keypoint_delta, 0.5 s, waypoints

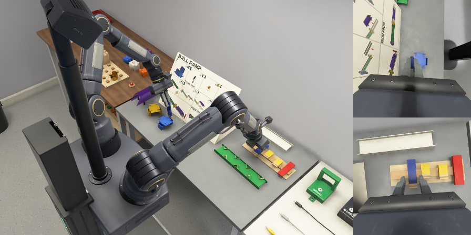R 370 1151 978, 35 89 29, 64 0 -77, 36. L -52 1090 1201, 34 85 -41, -77 0 -64, 7. Base. Camera 2015, -1 70 71, 100 1 0

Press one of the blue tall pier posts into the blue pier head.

R500500500 L499512499504500504494500496 B500500500
